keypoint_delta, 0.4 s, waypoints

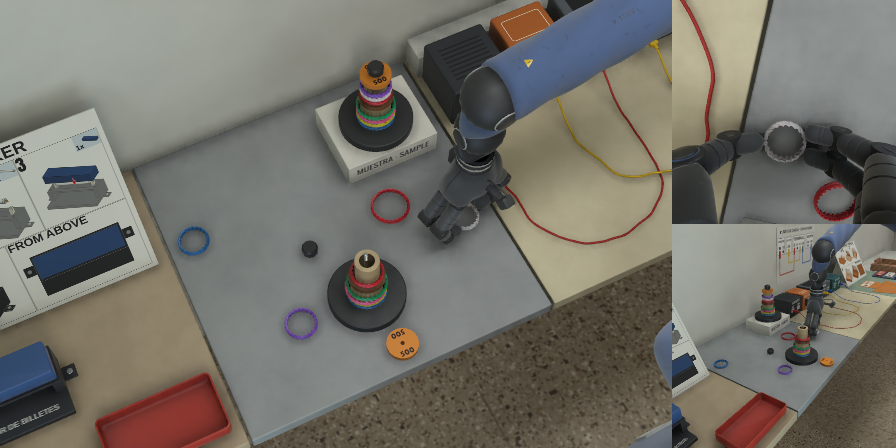R 164 1575 880, -1 100 0, -79 -1 -61, 46, tips 0 -35 160, 15 33 160, -15 34 160. Base. Camera 1584, -3 88 48, 100 3 0

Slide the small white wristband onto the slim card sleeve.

R499425497495501498503501503t500501500i500499500m500498500 B500500500
